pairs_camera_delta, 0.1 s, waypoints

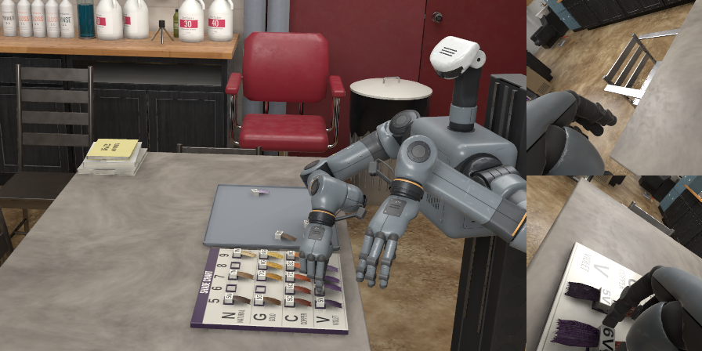R 132 255 1733, -2 95 31, -36 28 -89, 10, tips 16 28 123, 25 64 125, 6 45 64, -14 43 57. L 222 172 1385, -2 94 34, 54 -28 80, 96, tips 17 13 122, 29 -106 123, 6 -107 125, -18 -107 121. Base. Camera 1633, 2 -94 -34

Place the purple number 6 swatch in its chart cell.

R: position x=+0 y=+10 z=+3 grip=-10 thumb thumb_x=+0 thumb_y=+1 thumb_z=+0 index index_x=+0 index_y=-1 index_z=+0 middle middle_x=+0 middle_y=+0 middle_z=+0 ring ring_x=+0 ring_y=+0 ring_z=+0 | L: position x=+0 y=+0 z=+0 | base forward=+0 left=+0 turn_left=+0.1
